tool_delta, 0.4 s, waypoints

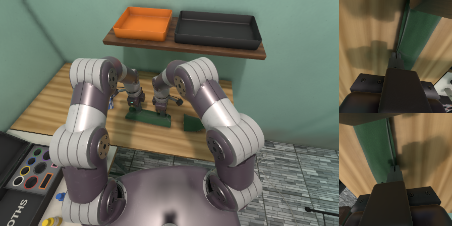R -35 665 446, -1 100 0, 17 0 99, 2. L -170 662 476, 0 100 -1, -17 -1 -98, 2. Base. Head -6 56. Camera 1456, 0 83 56, 100 0 0

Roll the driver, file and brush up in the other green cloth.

R500498509499500500498 L500501510500500500498 B500500500 E501500
